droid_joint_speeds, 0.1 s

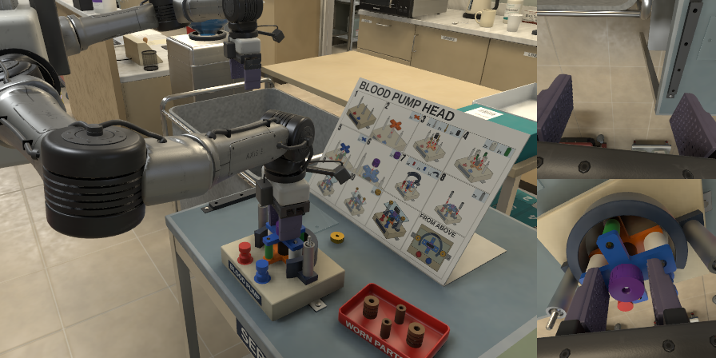R joints 101 79 -111 112 89 -80 -144, 429 -448 110, 0 0 -100, -5 -100 0, 39. L joints 97 14 -85 89 97 -97 75, 520 -8 250, 0 0 -100, 0 -100 0, 94. Torso joints 323. Base. Camera 155 -1045 563, 33 81 -48, 92 -38 -1

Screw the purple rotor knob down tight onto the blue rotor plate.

[-0.07, 0.00, 0.08, 0.00, -0.01, -0.03, -1.08, 1.00, 0.00, 0.00, 0.00, 0.00, 0.00, 0.00, 0.00, 0.00, 0.000, 0.000, 0.000, 0.00]
